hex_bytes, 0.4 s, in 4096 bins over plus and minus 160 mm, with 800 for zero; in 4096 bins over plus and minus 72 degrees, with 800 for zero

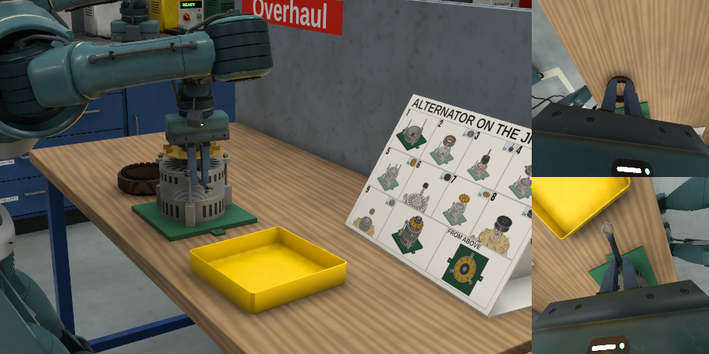R -122 411 1253, 3 100 0, -96 3 -29, 10. L -314 291 1719, -1 100 -1, 100 1 3, 14. Base. Camera 547, 0 31 95, 100 -1 0

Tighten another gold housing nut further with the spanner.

8028558008017FC8A1FFF800800800800800800DF8800800800
